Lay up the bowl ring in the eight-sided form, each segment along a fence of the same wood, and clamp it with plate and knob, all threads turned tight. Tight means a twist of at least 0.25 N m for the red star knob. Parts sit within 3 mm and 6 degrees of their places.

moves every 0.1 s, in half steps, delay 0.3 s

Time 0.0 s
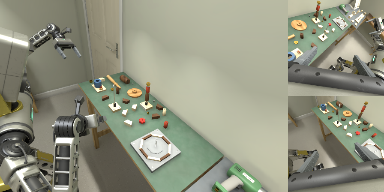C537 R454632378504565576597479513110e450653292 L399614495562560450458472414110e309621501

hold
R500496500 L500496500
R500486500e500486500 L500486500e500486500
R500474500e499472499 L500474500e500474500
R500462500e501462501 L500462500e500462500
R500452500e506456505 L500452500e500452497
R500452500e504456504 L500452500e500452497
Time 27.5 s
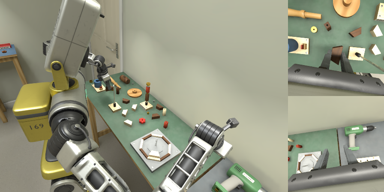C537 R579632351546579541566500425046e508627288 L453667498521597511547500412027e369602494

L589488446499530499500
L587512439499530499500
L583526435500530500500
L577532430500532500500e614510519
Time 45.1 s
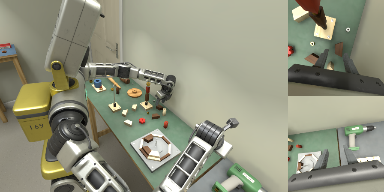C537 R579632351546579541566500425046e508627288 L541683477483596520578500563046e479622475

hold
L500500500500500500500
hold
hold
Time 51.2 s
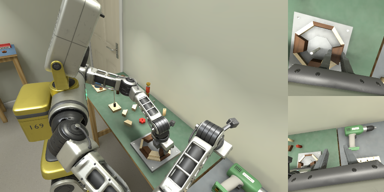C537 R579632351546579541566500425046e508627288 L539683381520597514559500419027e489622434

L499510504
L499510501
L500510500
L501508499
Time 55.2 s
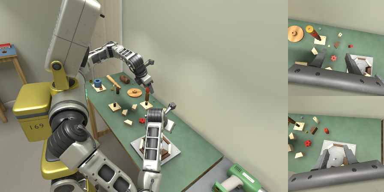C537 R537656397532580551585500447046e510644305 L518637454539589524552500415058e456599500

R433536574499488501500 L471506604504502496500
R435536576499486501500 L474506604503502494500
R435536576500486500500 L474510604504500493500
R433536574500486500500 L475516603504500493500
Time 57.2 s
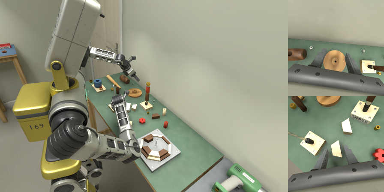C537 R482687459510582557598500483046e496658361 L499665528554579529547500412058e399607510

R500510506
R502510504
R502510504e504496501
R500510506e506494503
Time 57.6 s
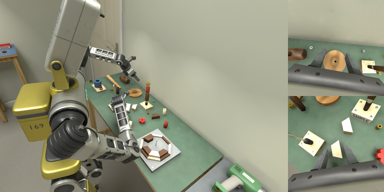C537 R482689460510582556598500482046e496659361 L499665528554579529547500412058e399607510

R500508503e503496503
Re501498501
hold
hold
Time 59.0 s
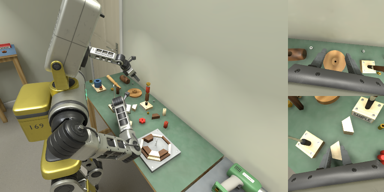C537 R482692461510582556598500482027e496658362 L499665528554579529547500412058e399607510

R529472467500466500500
R533482462500464500500
R535490459500464500500
R535492459500464500500
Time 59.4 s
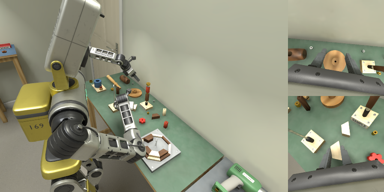C537 R485684458502582557600500496027e501654359 L499665528554579529547500412058e399607510

R535494459500466500500
R537496458500466500500
R537496458500464500500
R537494458500464500500
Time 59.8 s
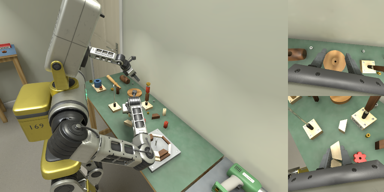C537 R493681449487582556597500523027e510649349 L499664528554579529547500412058e399607510

R537494458500464500500
R537494458500464500500
R538494456500464500500
R538494456499464499500
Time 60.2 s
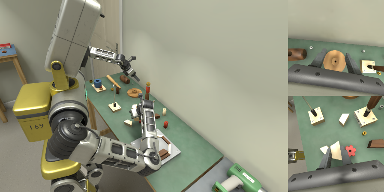C537 R501680439472582551588500548027e515645340 L499665528554579529547500412058e399607510

R540492458499466499500
R538492459500466500500
R540496458500464500500
R540498458500464500500
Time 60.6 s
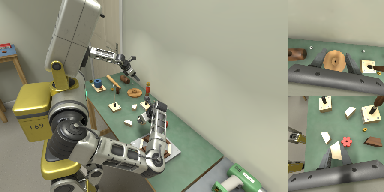C537 R510678430460582541572500570027e517641336 L499664528554579529547500412058e399607510

R540500458500464500500
R541502456499464499500
R541504456499464499500
R540506458500466500500
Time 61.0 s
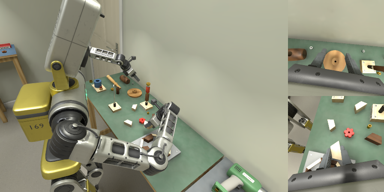C537 R519677420450581529550500586027e519637337 L499665528554579529547500412058e399607510

R536508462500470500500
R530508468500474500500
R518506481499484499500
hold
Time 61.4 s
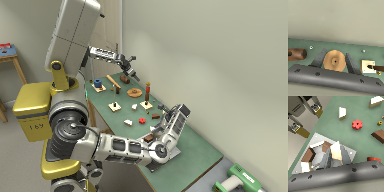C537 R528678410444581515526500597027e521633340 L499665528554579529547500412058e399607510

hold
R499500501500500500500
hold
R500506500
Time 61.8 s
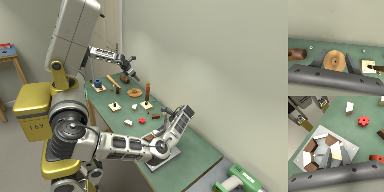C537 R531679407443582509516500599027e521631343 L499665528554579529547500412058e399607510

R501510501501500499500
R501512501
R500512500
R500512500
R500510500
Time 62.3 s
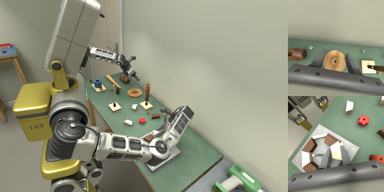C537 R531681407444582510516500599027e521631343 L499665528554579529547500412058e399607510

R500510497
R500510494
R500510497
R500512500
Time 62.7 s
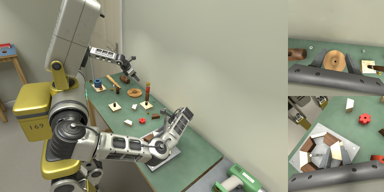C537 R531683407444582510516500599027e521632343 L499665528554579529547500412058e399607510

R500512500
R500510500
R499508501
R499506501
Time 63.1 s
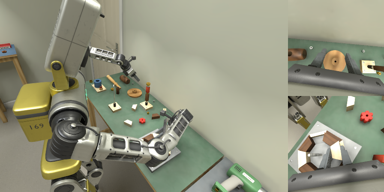C537 R531686407444582510516500599027e520633343 L499665528554579529547500412058e399607510

R500506500
hold
hold
R500500500
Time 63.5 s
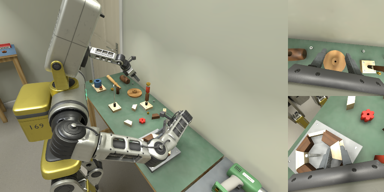C537 R531687407444582510516499599027e520634343 L499664528554579529547500412058e399607510

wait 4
R500500500500500500510
R500500500500500500509
hold
hold
hold
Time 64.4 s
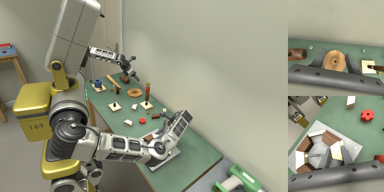C537 R531687407444582510516499599037e520634343 L499665528554579529547500412058e399607510

hold
R500482500
R497464503
R482458513500506503500
R464462527500512503510
R446482540500516503500
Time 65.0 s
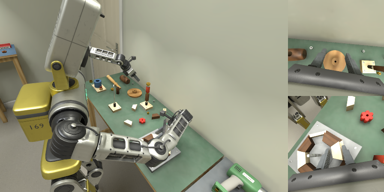C537 R531685407444582510516499599036e520633343 L499665528554579529547500412058e399607510

R431506550502518504500
R425518556503518506500
R425518556502518507500
R427520555502518504500
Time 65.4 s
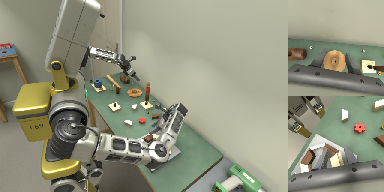C537 R521679414443581515526500597046e521633341 L499664528554579529547500412058e399607510

R428520556502518504500
R432520552502516504500
R438520546502514504500
R452516537503512503500
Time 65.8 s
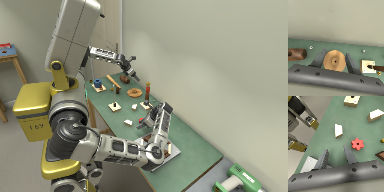C537 R505683426443579524539500592046e517640343 L499665528554579529547500412058e399607510

R464512527501510501500
R482506513
hold
hold
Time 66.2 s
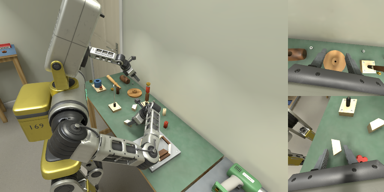C537 R492687436444577531548500588046e513645347 L499665528554579529547500412058e399607510

R500500500
hold
R499504501
R497508503501500501500
R496510504
R494510503
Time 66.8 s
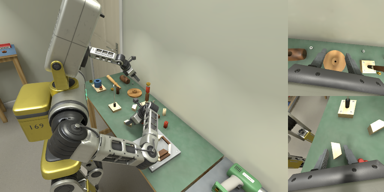C537 R491688437444577532549500587046e513646348 L499665528554579529547500412058e399607510

R494510503
R496510502
R497510503
R499506501
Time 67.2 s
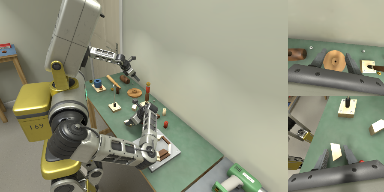C537 R490690438444576532549500587046e512647348 L499665528554579529547500412058e399607510

hold
R500500500500500500469
hold
hold
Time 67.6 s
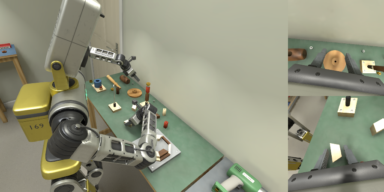C537 R489691438444576532549500587046e511648349 L499665528554579529547500412058e399607510

hold
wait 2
R500484500
R500468497500504500500
R509464487500516500500
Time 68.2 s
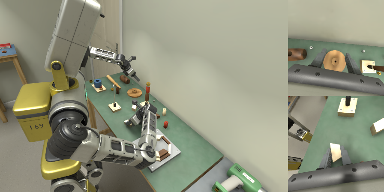C537 R489691438444576532549500587026e511648349 L499665528554579529547500412058e399607510

R519468474500528500500
R521474465500534500500 L500500500
R523480461500536500500
R526486461500536500500
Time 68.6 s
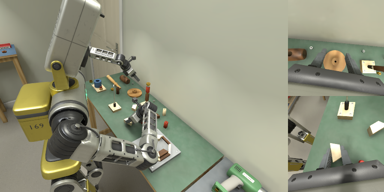C537 R490686437446577535554500584026e513646346 L499665528554579529547500412058e399607510

R527490459500534500500
R527492457500534500500
R527492457500536500500
R527492457501536501500
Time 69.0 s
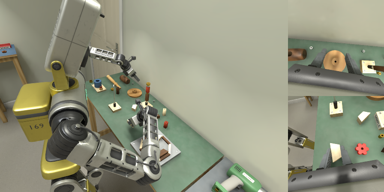C537 R495681429458577548575499566026e514646330 L499665528554579529547500412058e399607510

R528490458500534500500
R528492458499534501500
R528492458500536500500
R528496455500536500500
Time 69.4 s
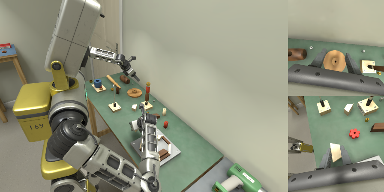C537 R501679419472576558590499544026e513646315 L499665528554579529547500412058e399607510

R528498455500534500500
R530502454500534500500
R528504455500534500500
R527506457500534500500
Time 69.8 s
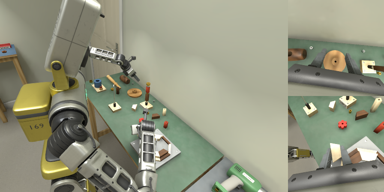C537 R508678409489576564598500518026e509644303 L499665528554579529547500412058e399607510

R524508462499530501500
R515506478500516500500
R504502493499504499500
hold
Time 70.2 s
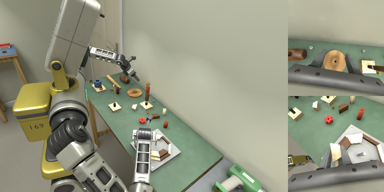C537 R514679399506576564600500491026e503643292 L499665528554579529547500412058e399607510

R499500501500500500500
hold
R499504501
R500510503501500501500
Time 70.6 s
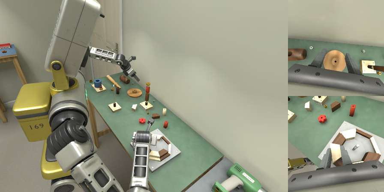C537 R516679396511577563599500484026e502642290 L499665528554579529547500412058e399607510

R501512501
R500510500
R500510500
R500512500
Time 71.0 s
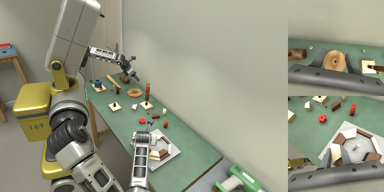C537 R516680397510576564599500484026e501643290 L499665528554579529547500412058e399607510

R501512499
R504510498
R504510498
R500510500
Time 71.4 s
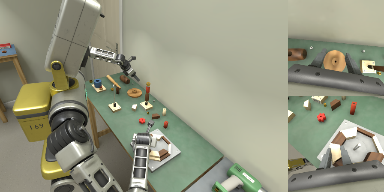C537 R516683397510576564599500484026e501644290 L499665528554579529547500412058e399607510

R500510500
R500510500
R499508501
R499506501
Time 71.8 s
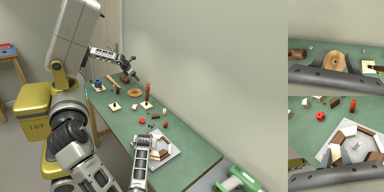C537 R516685397510576564599500484026e500644290 L499665528554579529547500412058e399607510

R500506500
hold
hold
R500504500500500500510
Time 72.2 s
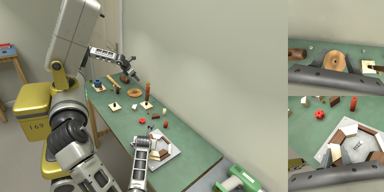C537 R516687397510576564599500484026e500645290 L499665528554579529547500412058e399607510

hold
hold
hold
hold
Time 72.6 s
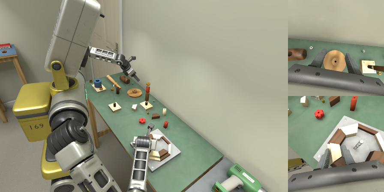C537 R516687397510576564599500484036e499645290 L499665528554579529547500412058e399607510

hold
R500482500
R499462504
R495448528501502499500
R489448556501502499509
R486466583503502500500
R484488600
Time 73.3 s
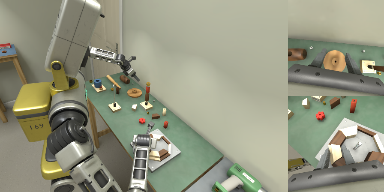C537 R516683397510576564599500484036e500644290 L499665528554579529547500412058e399607510

R482502604503500500500
R479508604504502498500
R478510603
R478510603503502497500
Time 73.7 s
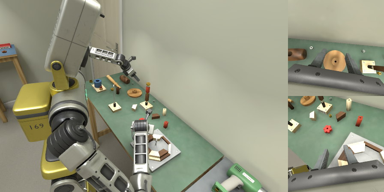C537 R513676414511575565598501482045e506650307 L499665528554579529547500412058e399607510

R475508603504502498500
R472508603
R471508601503502500500
R469510600504502498500
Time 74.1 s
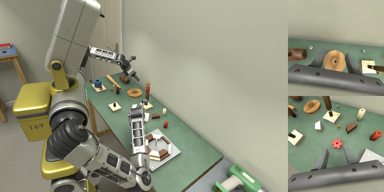C537 R508678437513574566598500481045e507656331 L499665528554579529547500412058e399607510

R471518593504502498500
R475526586
R482534563503500500500e476494552
R489532539e490492529
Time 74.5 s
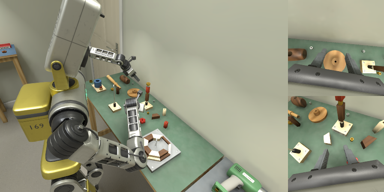C537 R502680460514572568598500480045e502657353 L499665528554579529547500412058e399607510

R496520516e498494511
R499506504501500499500e501498501
R501502499
hold
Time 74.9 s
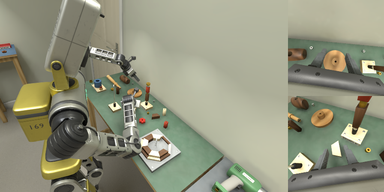C537 R497686474514571569598500480045e497655365 L499665528554579529547500412058e399607510

hold
hold
R501502501
R502506504
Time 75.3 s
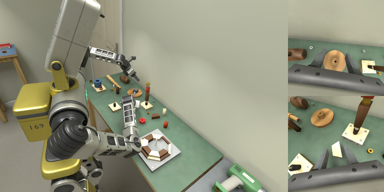C537 R497687475515571569598499480045e497655365 L499665528554579529547500412058e399607510

R500510506
R500510506501502501500
R500510506
R500510506
R502510507
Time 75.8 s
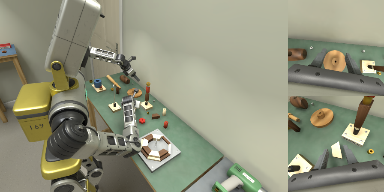C537 R497688475515571569598499480045e496655366 L499665528554579529547500412058e399607510

R502508507
R500506503
hold
hold
